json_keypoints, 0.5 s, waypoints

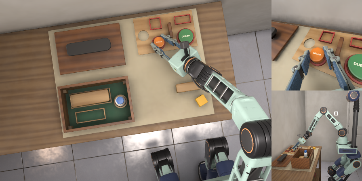R 650 67 47, 66 39 -64, 50 -87 -1, 40. Base. Camera 389 236 1406, 7 -3 -100, -22 -98 1
{"arm": {"points": [570.2, 20.0, 123.3, 634.8, 92.5, 46.8, 664.7, 40.8, 46.4]}, "base": [0.0, 0.0, 0.000]}

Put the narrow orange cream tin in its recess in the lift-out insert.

{"arm": {"points": [570.5, 20.7, 121.5, 632.3, 97.9, 45.0, 667.7, 36.5, 44.4]}, "base": [-0.1, 0.1, 0.000]}
